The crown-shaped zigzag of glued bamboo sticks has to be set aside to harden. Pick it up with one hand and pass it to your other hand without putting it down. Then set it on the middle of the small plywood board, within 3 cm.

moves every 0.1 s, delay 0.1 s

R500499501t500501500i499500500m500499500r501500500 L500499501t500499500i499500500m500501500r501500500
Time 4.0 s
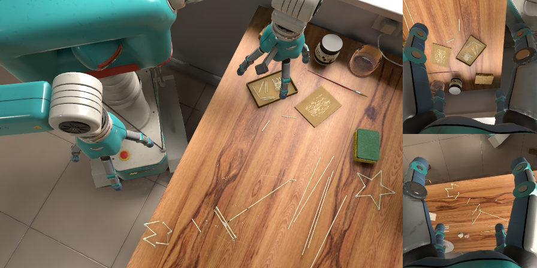C570 R457667301500600499598500521126t500427623i572500623m500572623r428500623e386623305 L539667351501600500402501479126t500573623i573500623m500427623r427500623e568636414

R499501499t500509500i491500500m500491500r509500500 Lt500491500i491500500m500509500r509500500
R499506495501502499500t500512500i488500500m500488500r512500500 L499499500t500488500i488500500m500512500r512500500
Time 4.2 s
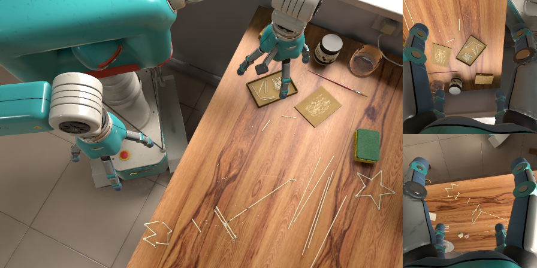C570 R457667301500600499598500521126t500428623i572500623m500572623r428500623e386623305 L539667351501600500402501479126t500572623i572500623m500428623r428500623e568636414

R498511490503504497500t500511500i489500500m500489500r511500500 Lt500489500i489500500m500511500r511500500
R498516485504507495500t500508499i490500499m500490499r510500499 Lt500492500i489500500m500511500r511500500
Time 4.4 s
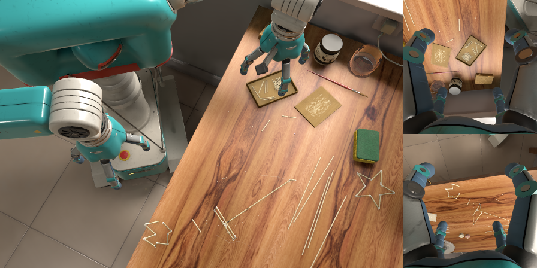C570 R457669300501600500598499519112t500437624i563500624m500563624r437500624e385624304 L539667351501600500402501479112t500563623i563500624m500437624r437500624e568636414

R498519483505509494500t500506500i489500500m500489500r510500500 Lt500494500i489500500m500511500r511500500
R498521483506511494500t500505500i489500500m500489500r511500500 Lt500495500i489500500m500511500r511500500
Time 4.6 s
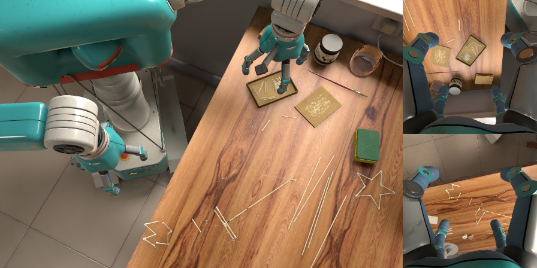C570 R457673296505600504599495514102t500442623i557500623m500557623r443500623e383627302 L539667350501600500402501479102t500558624i557500624m500443624r443500624e568636414

R498521482506511493500t500505500i488500500m500488500r512500500 Lt500495500i489500500m500511500r511500500
R497521482506511493500t500507500i489500500m500489500r511500500 Lt500494500i489500500m500511500r511500500
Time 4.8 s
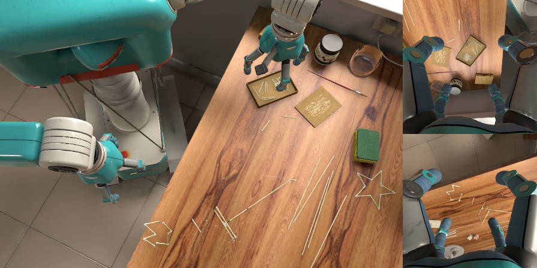C570 R457677292510599508599490505092t500445623i551500623m500551623r449500623e381631299 L539667351501600500402501479092t500555624i551500623m500449623r449500623e568636414

R497521483507511493500t500508500i489500500m500489500r511500500 Lt500492500i489500500m500511500r511500500
R498521483507511493500t500508500i488500500m500488500r512500500 Lt500491500i488500500m500512500r512500500
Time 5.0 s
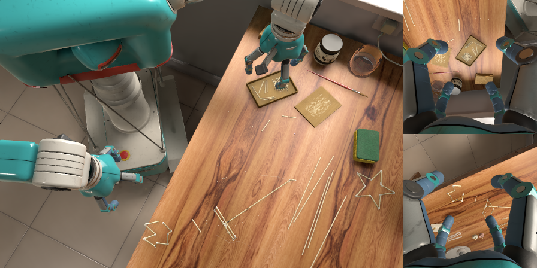C570 R456682289516598512599484497082t500449623i544500623m500544623r456500623e378636297 L539667350501600500402501479083t500552624i545500624m500455624r455500624e568636414

R498521483506510493500t500508500i488500500m500488500r512500500e488518493 Lt500491500i488500500m500512500r512500500
R498521483506510493500t500508500i488500500m500488500r512500500e488516494 Lt500492500i488500500m500512500r512500500
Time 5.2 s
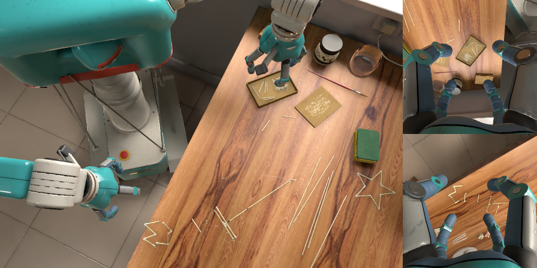C570 R456687285522596515597480488070t500454623i538500624m500538624r462500624e375640295 L539667350501600500402501479071t500546624i538500624m500462624r462500624e568636414

R498521483506511493500t500512500i487500500m500487500r513500500 Lt500489500i487500500m500513500r513500500
R499522483506511493500t500512500i487500500m500487500r513500500 Lt500488500i487500500m500513500r513500500
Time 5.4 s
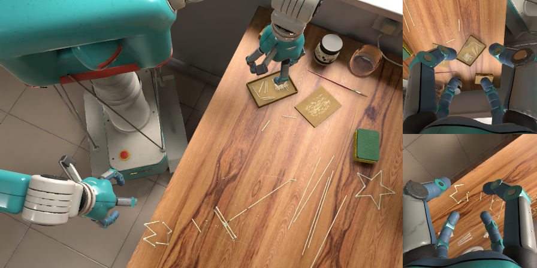C570 R456692281528594518595475479058t500459623i531500624m500531624r469500624e372644294 L539667351501600500402501479059t500541624i531500624m500469624r469500624e568636414

R499522483506511493500t500512500i487500500m500487500r513500500 Lt500487499i487500499m500513499r513500499
R499522484506511493500t500513499i494500499m500494499r506500499 Lt500487499i493500499m500507499r507500499
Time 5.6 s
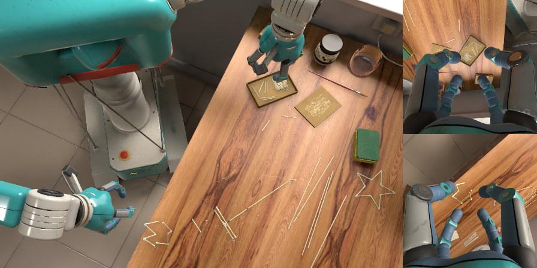C570 R456697278535592519591472471043t500467623i523500624m500523624r476500624e370648293 L539667350501600500402501479044t500533624i524500624m500476624r476500624e568636414

R500522484507511493500t500513499i494500499m500494499r506500499 Lt500487499i494500499m500506499r506500499
R500522485507510493500t500512500 Lt500488500
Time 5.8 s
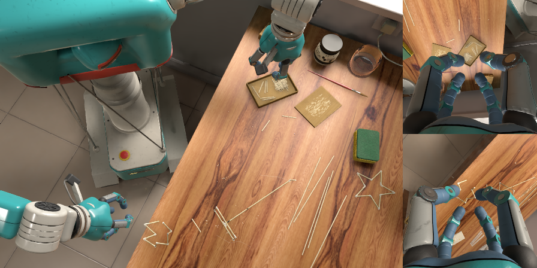C570 R456702274541589521587469462031t500475623i519500623m500519623r481500623e368653292 L539667350501600500402501479031t500525623i519500623m500481623r481500623e568636414

R501523485506510494500t500506497i486500494m500486494r514500494 Lt500494497i486500494m500514494r514500494
R501523486506511494500t500502500i499500500m500499500r502500500 Lt500498500i498500500m500502500r502500500
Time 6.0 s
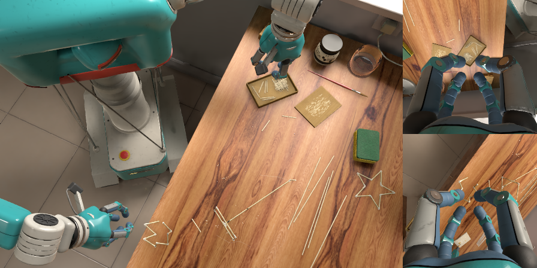C570 R456707271547586522582467454021t500482623i516500623m500516623r483500623e367658292 L539667350501600500402501479021t500518623i517500623m500483623r483500623e568636414

R502523487506511493500t500506498i493500497m500493497r507500497 Lt500495498i493500497m500507497r507500497
R503524487506511493500t500514493i484500490m500484490r516500490 Lt500485493i484500490m500516490r516500490
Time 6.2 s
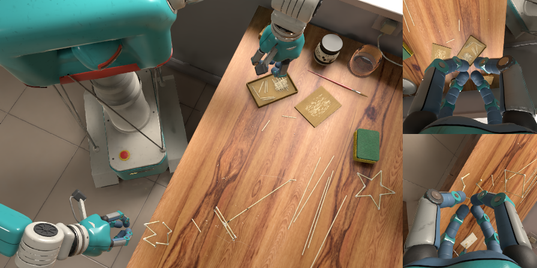C570 R456712268552582522577466445015t500483622i512500621m500512621r488500621e366663292 L539667350501600500402501479015t500517622i511500621m500489621r489500621e568636414

R505524489506510494500t500500501i499500500m500499500r500500501e501521503 Lt500500501i500500501m500500501r500500501
R507523492505508495500t500504498i493500496m500493496r507500496e505518503 Lt500496498i492500496m500508496r508500496
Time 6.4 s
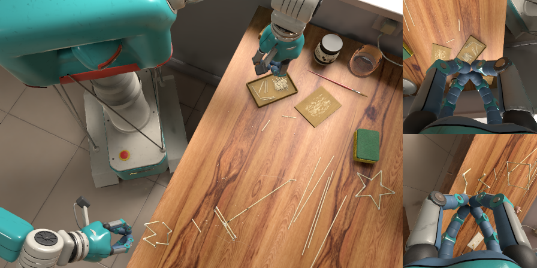C570 R457718265558579521570465438003t500491619i506500618m500507619r494500618e365669292 L539667350501600500402501479003t500509619i506500618m500493618r494500618e568636414

R507519495502505496500t500494504i509500505m500508504r491500505e505515503 Lt500506504i509500505m500492504r491500505
R507514498e507510502
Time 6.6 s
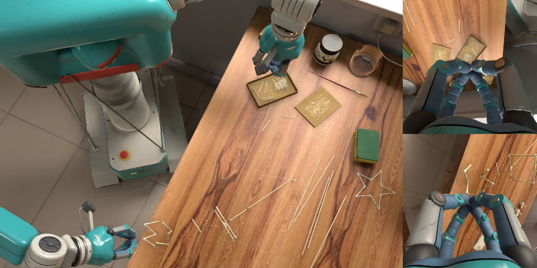C570 R459723263562576521566465433006t500489620i507500619m500508619r493500619e366672293 L539667350501600500402501479005t500511620i507500619m500492620r493500619e568636414

R505507500
R502502501500500500500
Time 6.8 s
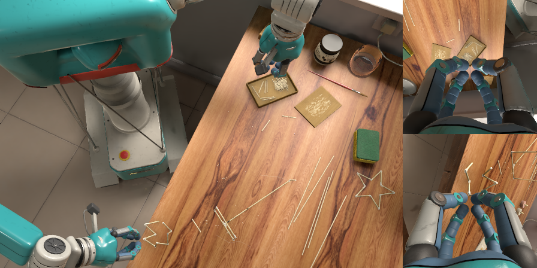C570 R460726263563575520565464433014t500485622i513500622m500513622r487500622e368675293 L539667350501600500402501479014t500514623i513500622m500487622r487500622e568636414

Rm500502501 Lm500498501
Ri501500500r499500500
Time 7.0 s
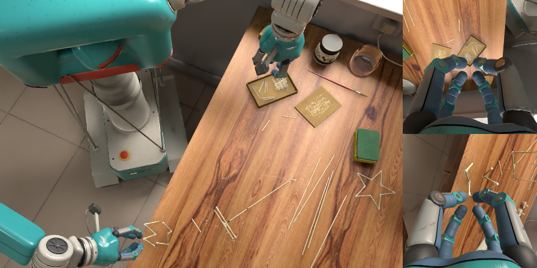C570 R461726263563575520565464433017t500485623i515500623m500515623r485500623e369675293 L539667351501600500402501479017t500515623i515500623m500485623r485500623e568636414

R500498501
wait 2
R500497501 L500498501
L500497501
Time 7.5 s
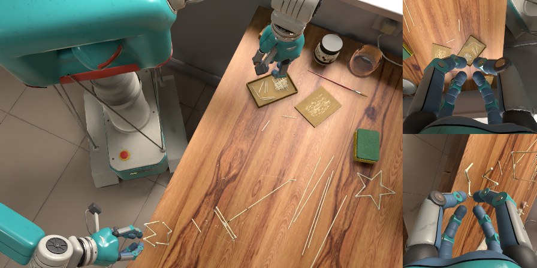C570 R461726263563575520565464433018t500484623i515500623m500515623r484500623e369675293 L539667350501600500402501479017t500515623i515500623m500484623r485500623e568636414

hold
hold
